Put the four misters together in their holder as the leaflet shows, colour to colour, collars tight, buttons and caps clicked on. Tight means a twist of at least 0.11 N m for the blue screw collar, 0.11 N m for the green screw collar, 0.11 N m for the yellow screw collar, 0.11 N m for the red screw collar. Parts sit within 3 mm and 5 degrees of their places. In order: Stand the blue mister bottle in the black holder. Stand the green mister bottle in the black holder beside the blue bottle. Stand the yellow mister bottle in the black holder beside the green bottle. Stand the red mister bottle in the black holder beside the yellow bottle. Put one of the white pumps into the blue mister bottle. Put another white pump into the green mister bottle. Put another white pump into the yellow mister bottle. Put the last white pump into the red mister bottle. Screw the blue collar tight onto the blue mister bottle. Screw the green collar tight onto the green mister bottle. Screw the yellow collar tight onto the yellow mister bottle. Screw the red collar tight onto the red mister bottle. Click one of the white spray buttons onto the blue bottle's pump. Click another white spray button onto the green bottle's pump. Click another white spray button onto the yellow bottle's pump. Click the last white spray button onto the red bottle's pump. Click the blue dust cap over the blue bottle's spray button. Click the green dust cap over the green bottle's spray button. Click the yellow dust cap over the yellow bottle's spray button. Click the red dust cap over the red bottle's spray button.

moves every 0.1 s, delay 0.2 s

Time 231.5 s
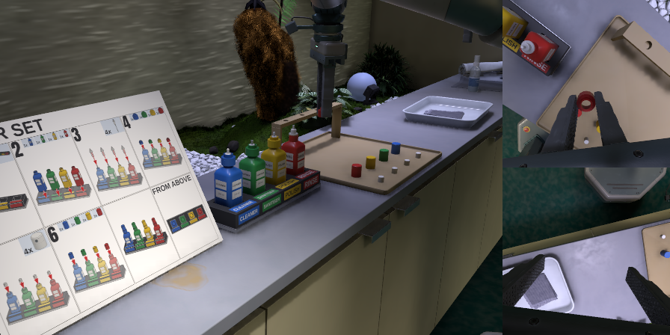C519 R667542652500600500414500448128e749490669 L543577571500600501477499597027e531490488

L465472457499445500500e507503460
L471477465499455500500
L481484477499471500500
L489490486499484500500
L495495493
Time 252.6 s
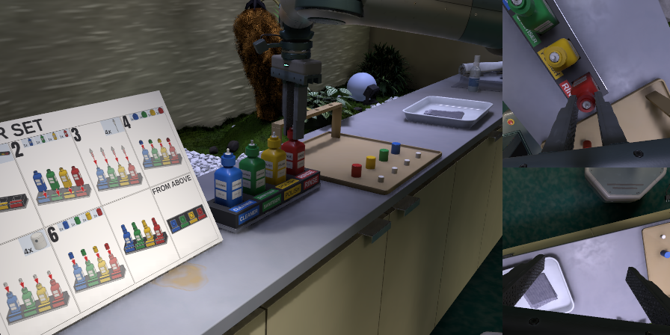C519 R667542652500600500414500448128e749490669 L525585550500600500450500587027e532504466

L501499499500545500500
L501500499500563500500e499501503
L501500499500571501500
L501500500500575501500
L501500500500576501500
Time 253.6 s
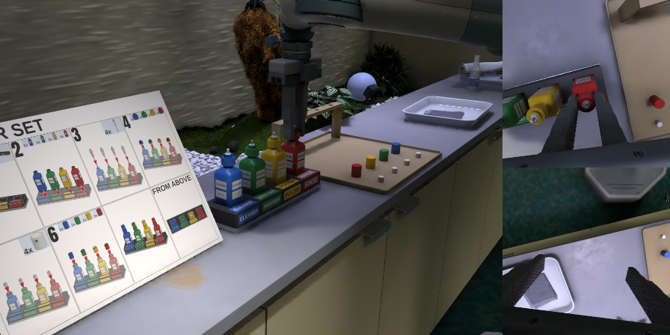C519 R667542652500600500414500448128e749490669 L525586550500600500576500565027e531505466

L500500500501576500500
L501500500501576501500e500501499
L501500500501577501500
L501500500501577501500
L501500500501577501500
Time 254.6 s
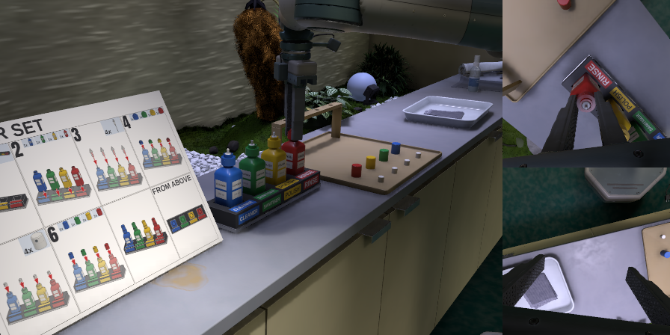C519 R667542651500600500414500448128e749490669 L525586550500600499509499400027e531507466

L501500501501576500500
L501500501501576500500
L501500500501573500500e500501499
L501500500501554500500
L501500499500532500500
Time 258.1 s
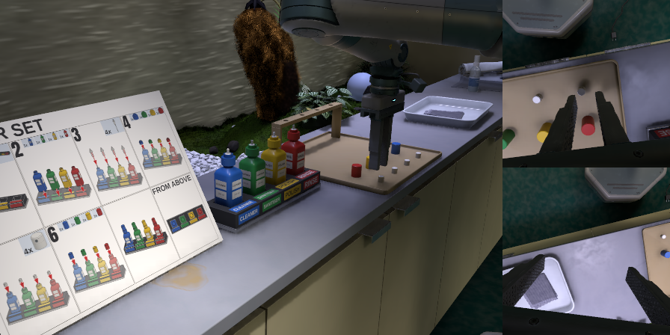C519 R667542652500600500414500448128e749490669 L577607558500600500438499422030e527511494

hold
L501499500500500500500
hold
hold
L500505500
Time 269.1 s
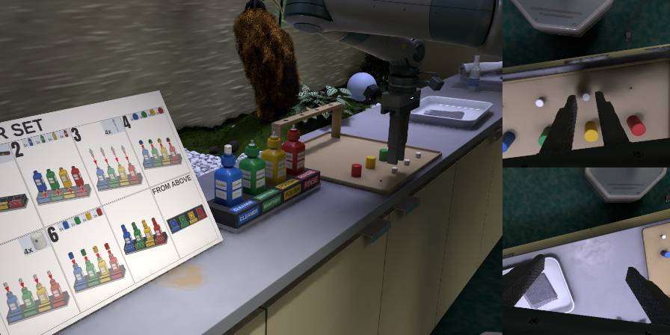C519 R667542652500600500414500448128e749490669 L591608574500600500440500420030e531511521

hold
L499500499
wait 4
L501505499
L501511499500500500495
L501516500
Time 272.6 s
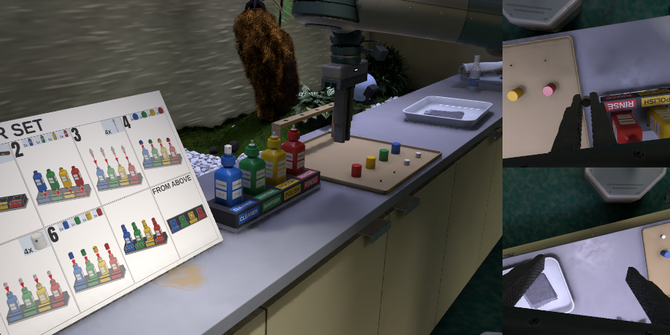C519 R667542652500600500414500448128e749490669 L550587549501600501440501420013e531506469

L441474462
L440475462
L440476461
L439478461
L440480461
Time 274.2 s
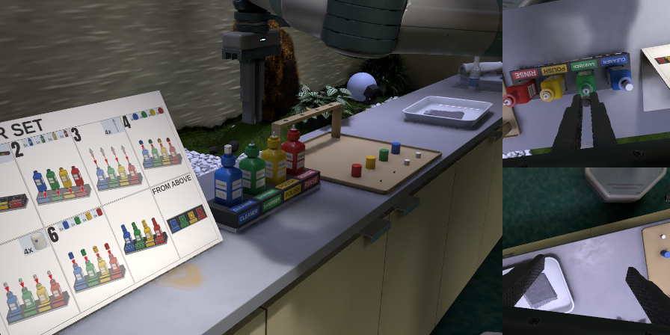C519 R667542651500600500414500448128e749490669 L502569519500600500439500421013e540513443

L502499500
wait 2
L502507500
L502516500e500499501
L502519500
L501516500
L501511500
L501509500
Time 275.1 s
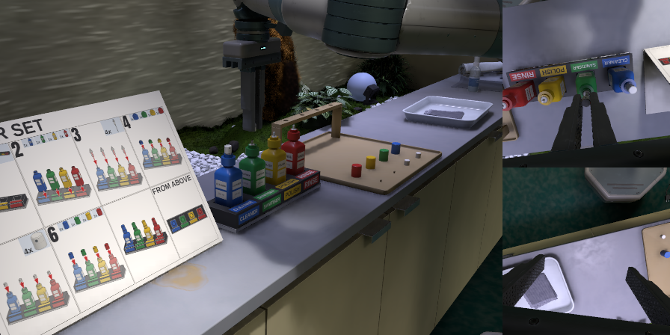C519 R667542651500600500414500448128e749490669 L502574519500600500439500421013e540513443

L501507500
L501507500
L501508500
L501508500
hold
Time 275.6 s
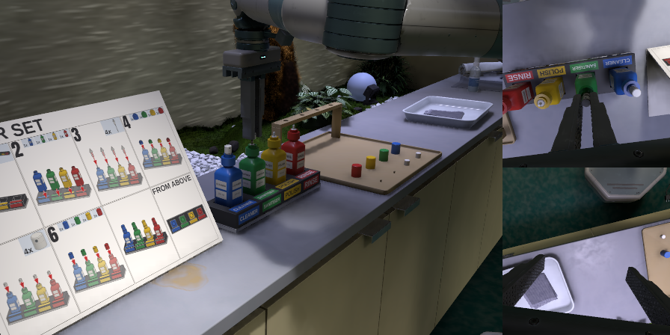C519 R667542651500600500414500448128e749490669 L502578519500600500439500421013e540514442

hold
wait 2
L501504499
L502507499
L502509499
L502510500
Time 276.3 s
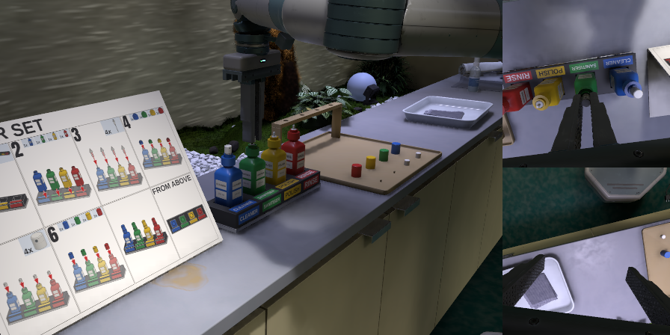C519 R667542651500600500414500448128e749490669 L502579519500600500439500421013e540514442

L501508500
hold
L501508499
hold
hold
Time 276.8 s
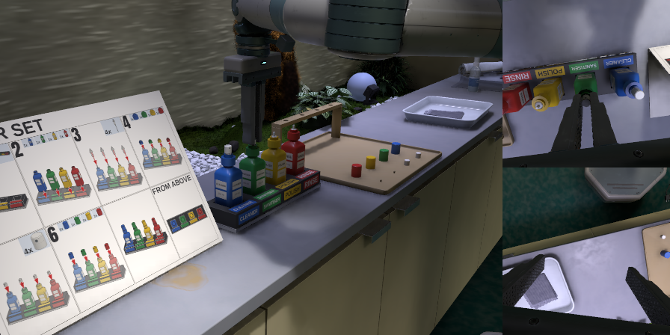C519 R667542651500600500414500448128e749490669 L502580519499600500439500421013e540514443

L501504499
L501500499500500499514
L501499499
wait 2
L503495500
L503487500
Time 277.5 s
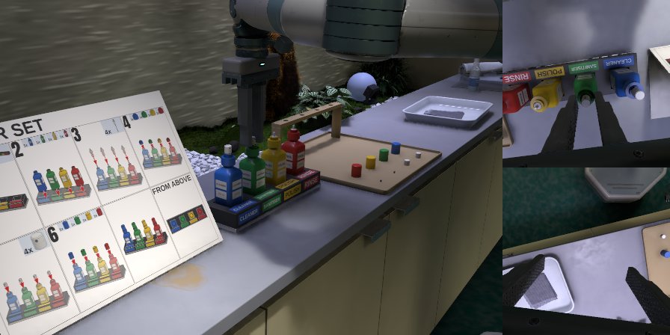C519 R667542652500600500414500448128e749490669 L501580519500600500439500421027e540515442

L504478502
L512474508
L524476516
L539486526
L551495535500500500503
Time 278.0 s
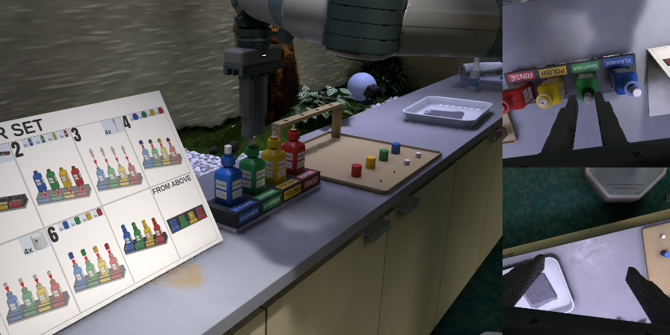C519 R667542651500600500414500448128e749490669 L503575520500600500439501421027e540514443

L558503539e491487521
L561506542e489484527
L562509542
L562511542
L562515541
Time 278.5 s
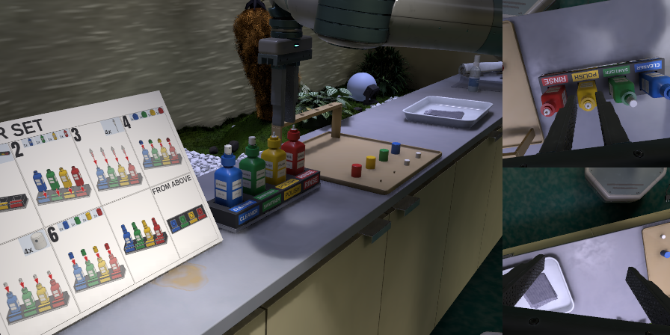C519 R667542651500600500414500448128e749490669 L523573534499600500439500421030e536508451

L561519541e486486548
L560522540e487486553
L559525540
L559526539
L559527539
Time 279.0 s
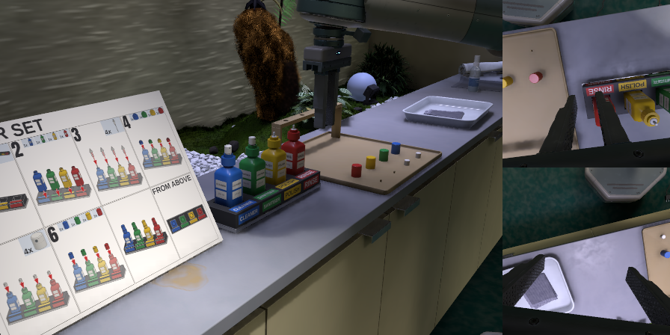C519 R667542652500600500414500448128e749490669 L546580550499600500439499421030e531503470

L559527540e494497575
L558527540
L558527540
L558528539
L558528540e511510584
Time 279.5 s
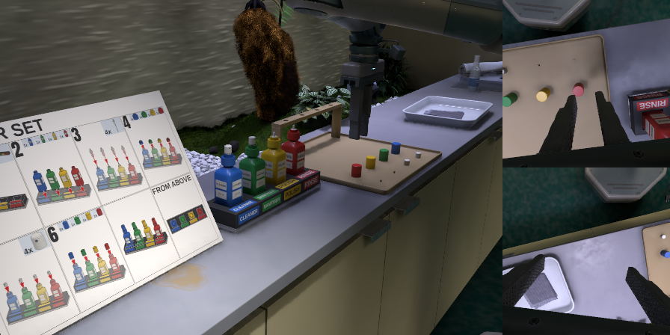C519 R667542652500600500414500448128e749490669 L567590564499600500439499421030e529501492

L558527539500499500500
L558526539
L555525537
L548522532501500499500
L537517525e518514546
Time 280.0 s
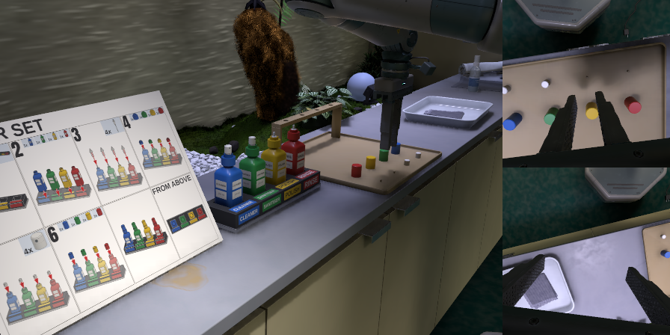C519 R667542652500600500414500448128e749490669 L591602582499600499440499420030e535506531

L523510515
hold
hold
hold
hold
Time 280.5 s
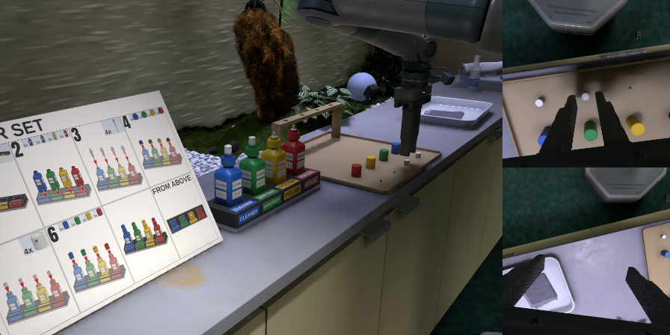C519 R667542652500600500414500448128e749489669 L603608590500600500440499420030e539509543

hold
hold
L499500498
hold
hold
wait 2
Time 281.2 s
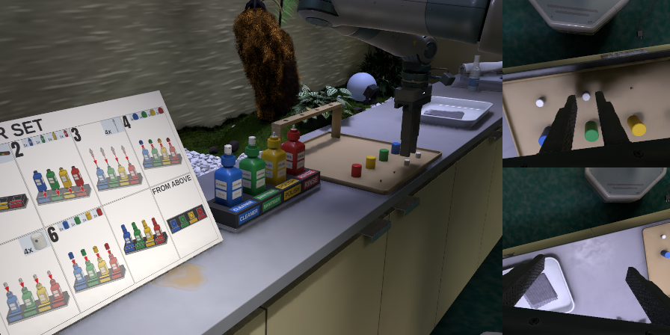C519 R667542652500600500414500448128e749490669 L603608590500600500440500420030e539510542

L500506499
L500512499500500500495
L500516499
L501515499
L501512500
L501508500
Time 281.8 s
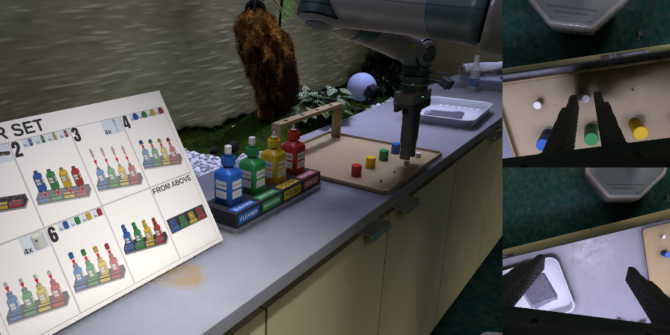C519 R667542652500600500414500448128e749490669 L603611590500600500440500420025e539512543

L500505499
hold
hold
L500500499500500500475
hold
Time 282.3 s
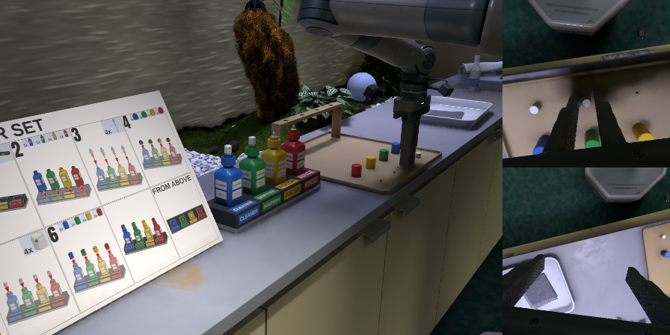C519 R667542652500600500414500448128e749490669 L603614590500600500440500420025e539515543

hold
hold
L500497499
L500488499
L498477498
L488467492
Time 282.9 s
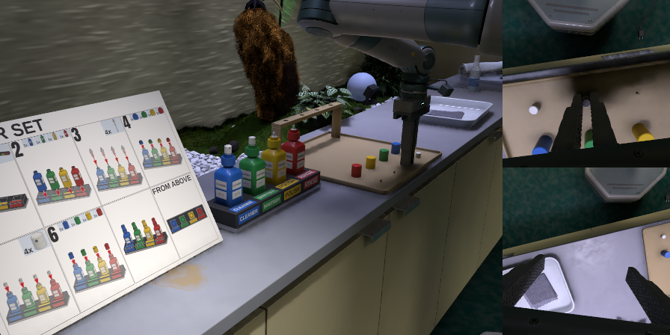C519 R667542652500600500414500448128e749490669 L603614590500600500440500420013e539515543

L476462483e488472466
L461463474e481472446
L450467467e479477433
L444470463500500500500e480483425
L442472462e483488422
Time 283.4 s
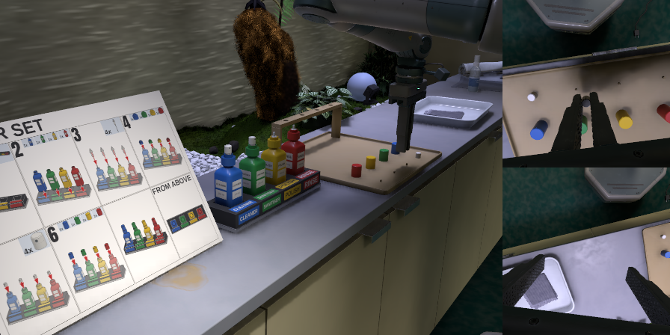C519 R667542652500600500414500448128e749490669 L597603586500600500440500420013e536506534

L441473461e488490422
L441474461
L441473461
L441473462
L441473462
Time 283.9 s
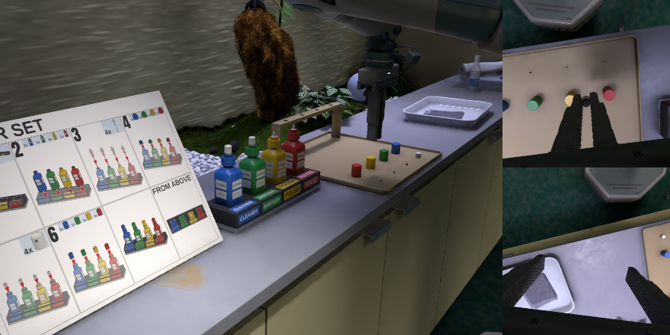C519 R667542652500600500414500448128e749490669 L574592572500600501440501420013e529501503

L441474462e506502438
L441474462e508503442
L441474461e510503448
L441475461
L440476461
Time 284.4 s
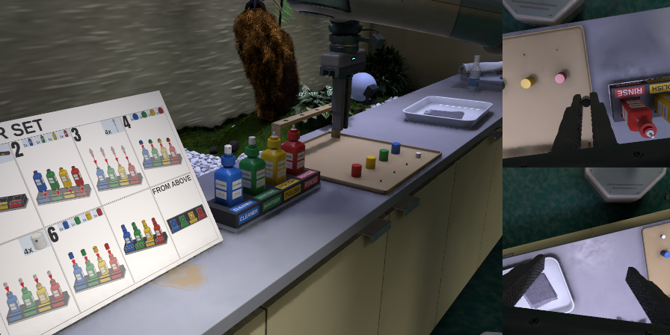C519 R667542652500600500414500448128e749490669 L550582557501600501440501420013e530502475

L439478461
L440480462
L447482465
L456485471
L469489480
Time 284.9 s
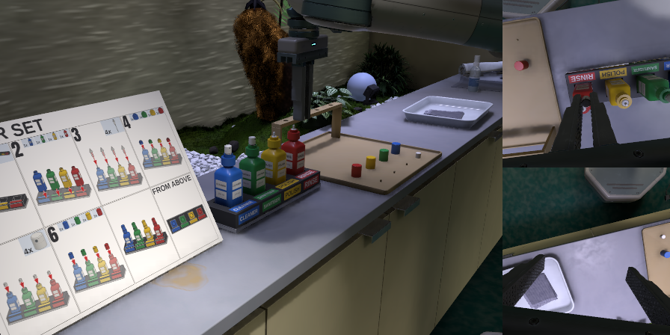C519 R667542651500600500414500448128e749490669 L524572541501600501440501420013e535507455

L481493488
hold
hold
hold
hold
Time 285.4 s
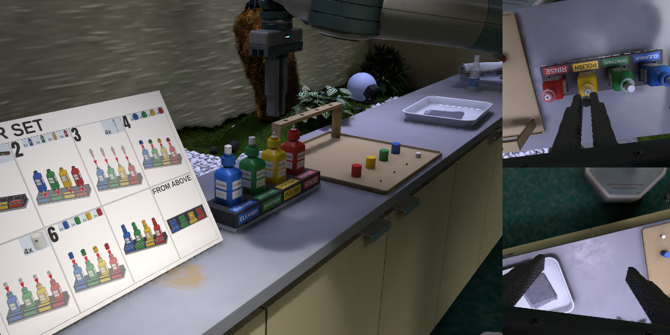C519 R667542652500600500414500448128e749490669 L514569535500600500440500420013e536508452

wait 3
L502499500
hold
hold
L501507500e500497500
L501516500
L501519500
L501517500
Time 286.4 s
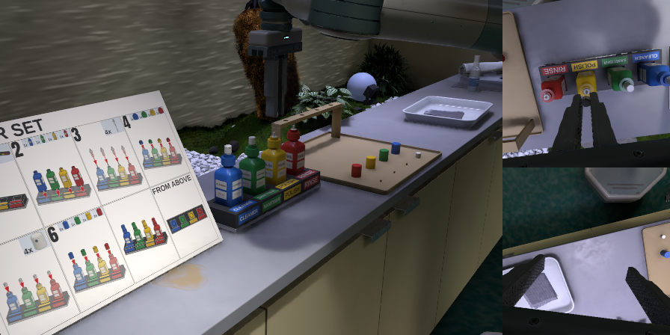C519 R667542651500600500414500448128e749490669 L514571535500600500440500420013e536508452

L501512499
L501509499
L501507499
L501507500
L501507500
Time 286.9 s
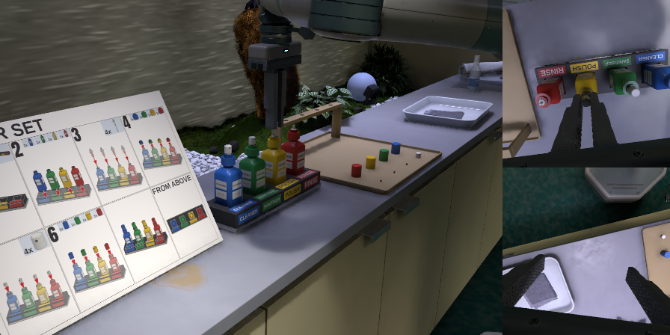C519 R667542651500600500414500448128e749490669 L514576535500600500440500420013e536509452

L501508500
hold
hold
hold
hold
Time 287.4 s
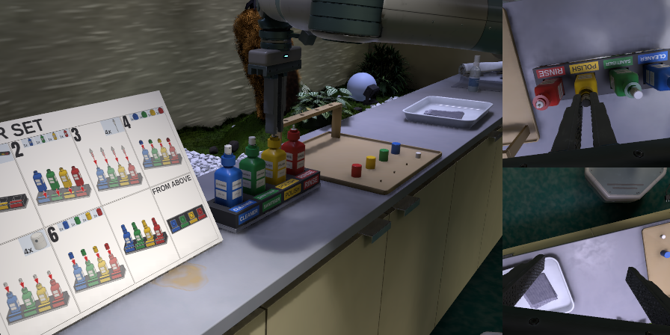C519 R667542651500600500414500448128e749490669 L513579535500600500440500420013e536509452

L501505499
L501507499
L501509499
L501510499
hold
hold
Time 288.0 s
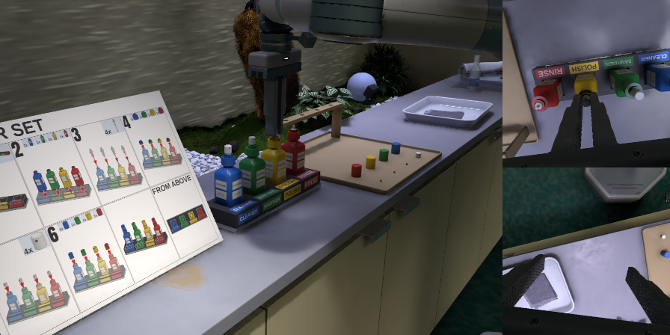C519 R667542651500600500414500448128e749490669 L513580535500600500440500420013e535510452

hold
L501504499
L501500499500500500514
L501499499
hold
hold
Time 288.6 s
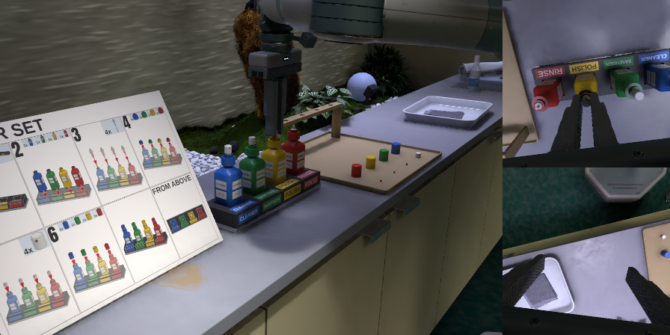C519 R667542652500600500414500448128e749490669 L514580535500600500440500420027e535510452

L502495499
L502487500
L504479502
L512475508
L524478516500501500503
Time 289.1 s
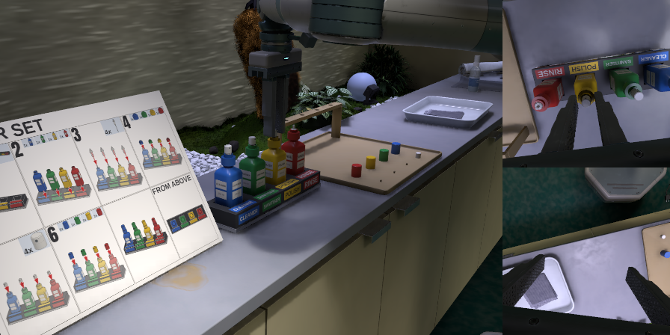C519 R667542651500600500414500448128e749490669 L514579534500600500440500420027e536510452

L538488526e494485520
L550498534
L557507539500500499500
L560512541
L560516541
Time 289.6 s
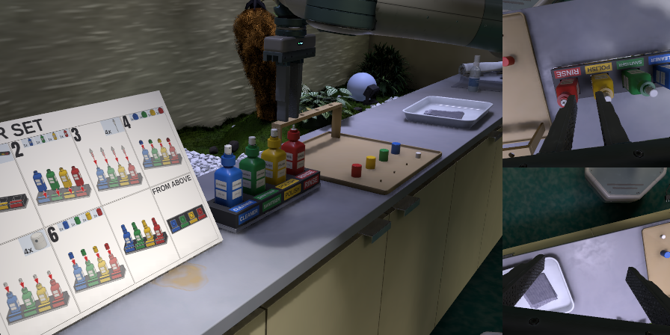C519 R667542651500600500414500448128e749490669 L525573543499600500439499421030e533505459

L560518541e490488552
L560520541e491488557
L560522540e493490562
L560523540e495494567
L560524540e497497569
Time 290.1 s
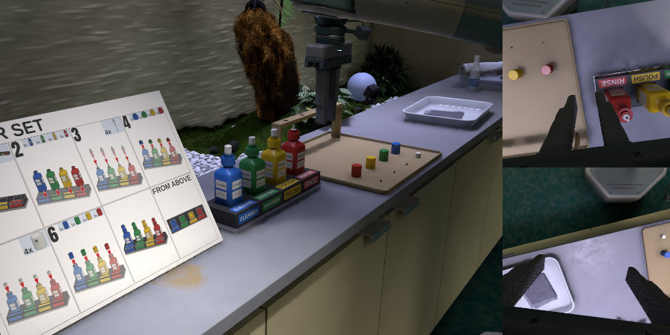C519 R667542652500600500414500448128e749490669 L546579558499600500439499420030e530501475

L559524540e500500572
L559524540e504502575
L559523540e509504578
L559523540
L559523540
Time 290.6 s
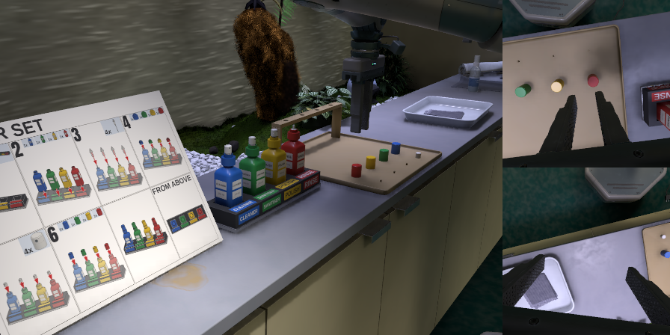C519 R667542652500600500414500448128e749490669 L569589574499600500440499420030e529499502

L558523540
L559524539e525515576
L558524540e529514573
L558523540
L556523538
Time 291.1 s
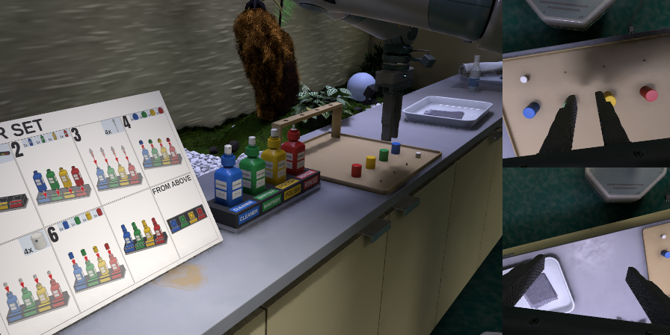C519 R667542652500600500414500448128e749490669 L594599591500600500440499420030e538503538

L548519532
L537514524
L523508514
hold
L504501502
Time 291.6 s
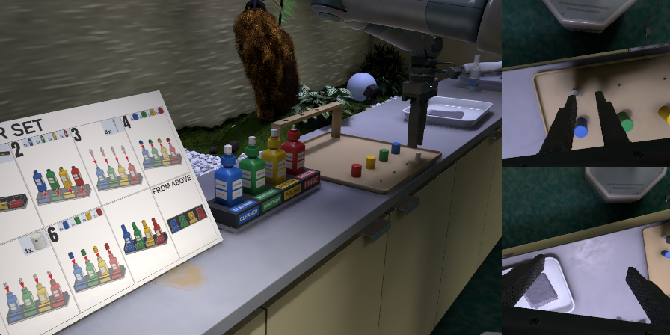C519 R667542652500600500414500448128e749490669 L612607604500600500439500420030e548508557

hold
L500500499500500500500
hold
L500500499
L500505499
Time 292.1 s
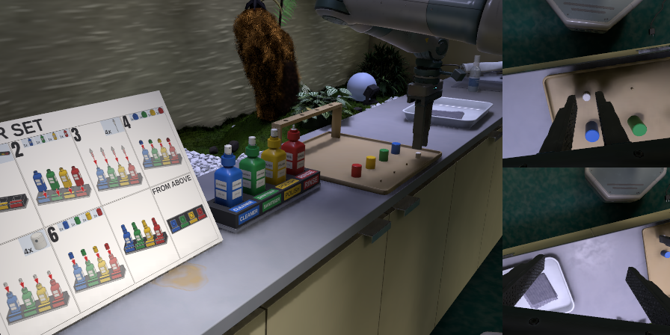C519 R667542652500600500414500448128e749490669 L615608606500600500439500420030e550510559

L499511499500500500495
L499515499
L500516499
L500512499
L500509499
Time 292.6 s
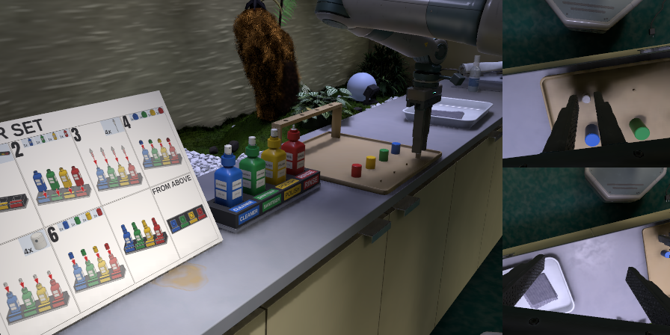C519 R667542652500600500414500448128e749490669 L615611606500600500439500420025e551512560

hold
hold
hold
L500500499500499500475
hold
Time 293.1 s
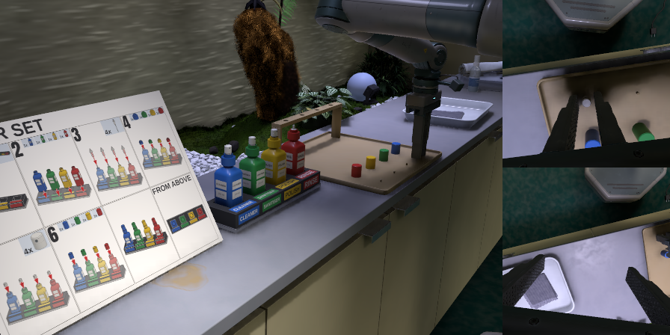C519 R667542652500600500414500448128e749490669 L615614606500600500439500420025e551515560

L500499499
hold
L500497499
L500488499
L497477497e499482496
L488467491
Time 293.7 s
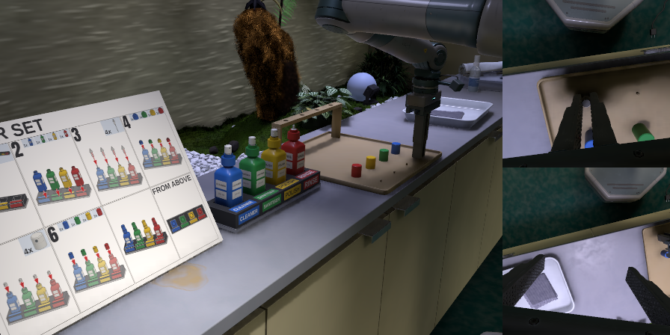C519 R667542652500600500414500448128e749490669 L615614606500600500440500420013e551514560

L475462483
L461464474
L449468467
L443473463e467484435
L440474461e470484431
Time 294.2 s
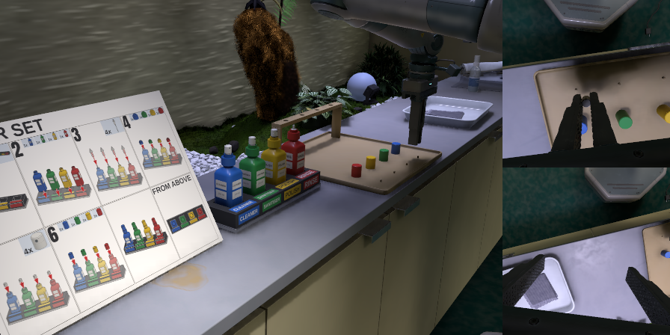C519 R667542652500600500414500448128e749490669 L607602601500600500440500420013e543504548

L440475460e474486429
L440475460e477488426
L440475461e481492426
L440475461e485494427
L440476461e489497428
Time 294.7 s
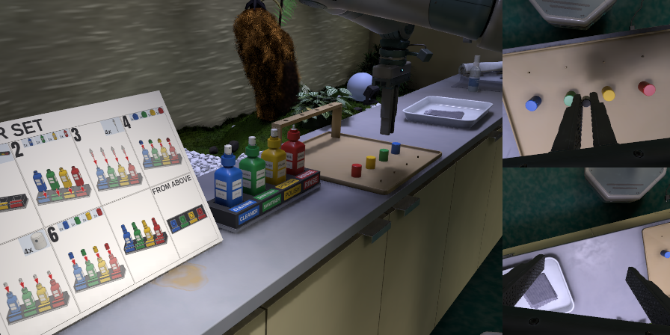C519 R667542652500600500414500448128e749490669 L586593588500600500440500420013e534500525

L440475461500501501500e493499430
L441476461e497500434
L440475461
L440475461
L440475461
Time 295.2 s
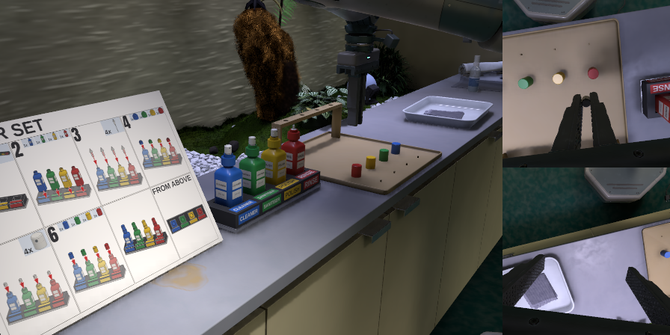C519 R667542652500600500414500448128e749490669 L562583573500600501439501420013e529498496

L440475461
L441476462e507504457
L448478466
L456481471
L470487480
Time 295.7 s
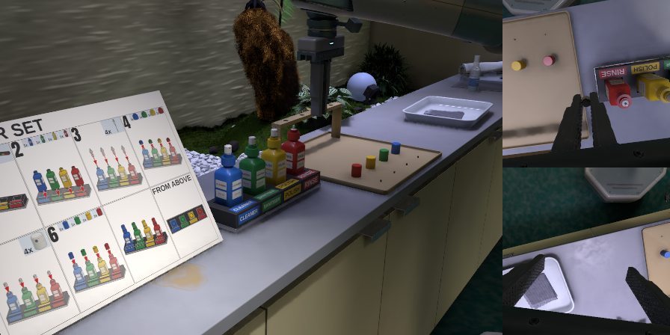C519 R667542652500600500414500448128e749490669 L538574558500600501439501421013e531501473

L482492488
L492495494
L497497497
hold
hold
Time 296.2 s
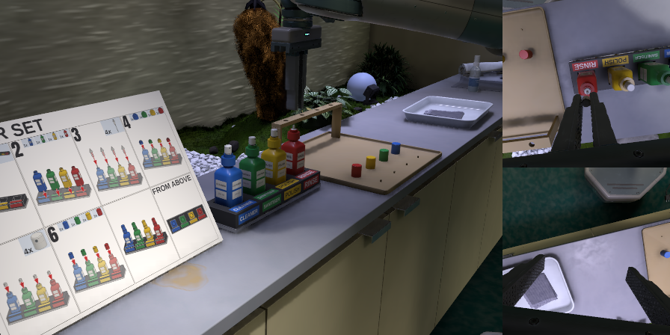C519 R667542651500600500414500448128e749490669 L525569550500600500439500420013e532502465

hold
L502508500
L502517500
L502520500
L502517500
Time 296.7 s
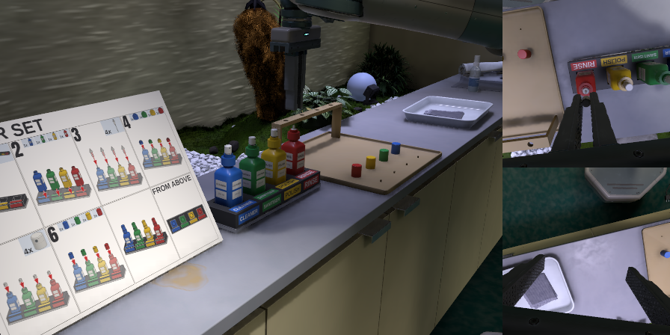C519 R667542651500600500414500448128e749490669 L525570550500600500439500420013e532502465

L502512500
L502509500
L501508500
L501508499
L501508499
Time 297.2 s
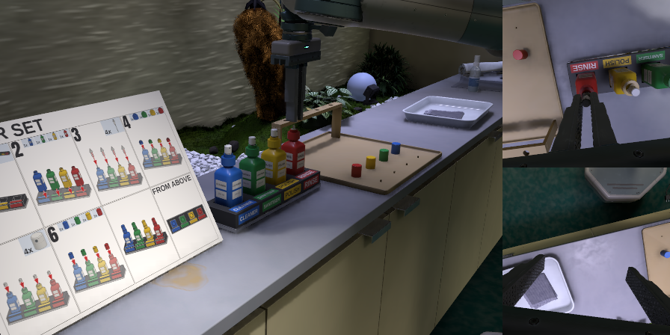C519 R667542651500600500414500448128e749490669 L525577550500600500439500420013e532505465

L501507499
L501505500
hold
hold
hold
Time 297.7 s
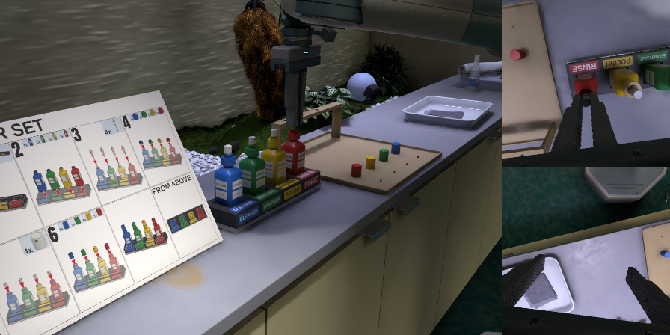C519 R667542651500600500414500448128e749490669 L525579550500600500439500420013e532506465

L501505499
L501507499
L501509499
L501510499
hold
hold
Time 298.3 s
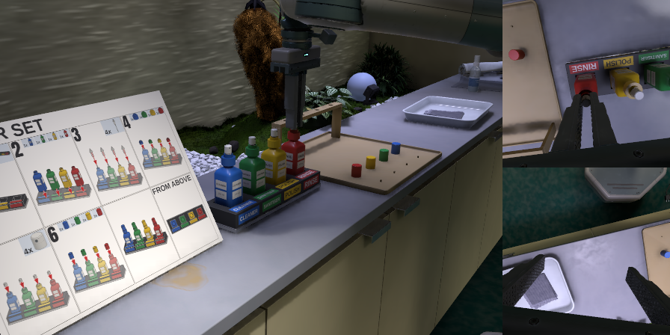C519 R667542651500600500414500448128e749490669 L525580550499600500439500420013e532506465

hold
L501504499
L501500499500500499514e500497502
hold
hold
hold
